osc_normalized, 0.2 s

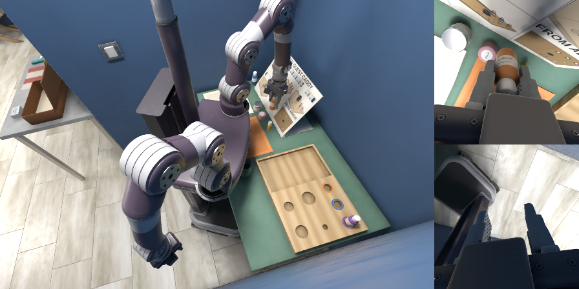R -33 -430 177, 0 0 -100, -52 -86 0, 48. L 233 382 149, 0 1 -100, 75 -66 -1, 32. Base. Camera 193 -451 973, -19 51 -84, 97 25 -7

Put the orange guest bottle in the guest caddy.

[0.000, 0.000, 0.000, 0.000, 0.000, 0.000, -0.03, 0.141, -0.181, 0.018, 0.000, 0.010, -0.221, 0.43, 0.000, 0.000, 0.000]
